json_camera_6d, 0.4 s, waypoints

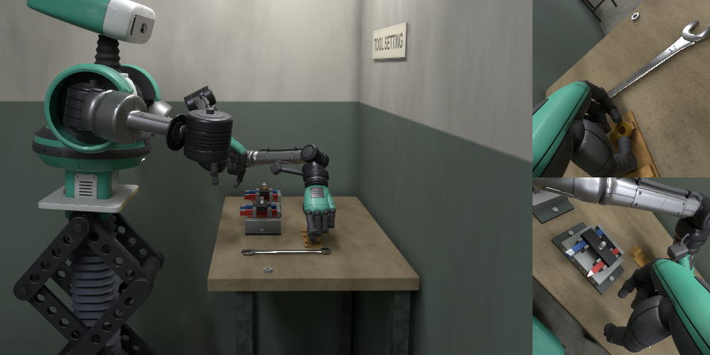R -103 10 1676, -17 98 12, 95 13 30, 24, tips 15 20 124, 15 74 126, 6 43 74, -10 40 66, -22 39 60. L 113 157 1611, 0 99 17, -2 -17 99, 10, tips 18 -28 107, 18 -63 108, 7 -44 71, -10 -40 63, -21 -39 57. Base. Camera 442, 0 -99 -17
{"right": {"position": [-0.103, 0.010, 1.676], "rotation": [-0.276, -0.164, 0.947, 0.946, 0.130, 0.298], "gripper": 0.024, "thumb": [0.015, 0.020, 0.124], "index": [0.015, 0.074, 0.126], "middle": [0.006, 0.043, 0.074], "ring": [-0.010, 0.040, 0.066], "little": [-0.022, 0.039, 0.060]}, "left": {"position": [0.113, 0.157, 1.611], "rotation": [-1.000, 0.005, -0.017, -0.017, -0.171, 0.985], "gripper": 0.010, "thumb": [0.018, -0.028, 0.107], "index": [0.018, -0.063, 0.108], "middle": [0.007, -0.044, 0.071], "ring": [-0.010, -0.040, 0.063], "little": [-0.021, -0.039, 0.057]}, "base": [0.000, 0.000, 0.000]}

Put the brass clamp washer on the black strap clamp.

{"right": {"position": [-0.103, 0.010, 1.675], "rotation": [-0.276, -0.165, 0.947, 0.946, 0.130, 0.298], "gripper": 0.024, "thumb": [0.015, 0.020, 0.124], "index": [0.015, 0.074, 0.126], "middle": [0.006, 0.044, 0.073], "ring": [-0.010, 0.040, 0.066], "little": [-0.021, 0.039, 0.060]}, "left": {"position": [0.113, 0.156, 1.611], "rotation": [-1.000, 0.005, -0.017, -0.017, -0.171, 0.985], "gripper": 0.000, "thumb": [0.017, -0.031, 0.105], "index": [0.019, -0.057, 0.106], "middle": [0.007, -0.044, 0.066], "ring": [-0.010, -0.040, 0.059], "little": [-0.021, -0.041, 0.053]}, "base": [0.000, 0.000, 0.000]}
